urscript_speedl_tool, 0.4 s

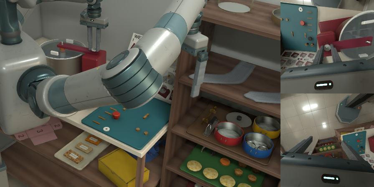R 154 516 899, 0 100 0, -60 0 80, 128. L -178 730 1561, 0 100 0, -95 0 31, 29. Base. Camera 1012, 4 53 85, 100 -7 0

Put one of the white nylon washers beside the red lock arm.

speedl(in_tool([0.000, 0.000, 0.000, 0.00, 0.00, 0.00]), a=5) # right
rq_move(0) # right
speedl(in_tool([-0.002, 0.000, 0.009, 0.00, 0.00, 0.00]), a=5) # left
rq_move(227) # left
set_base([0.000, 0.000, 0.000])
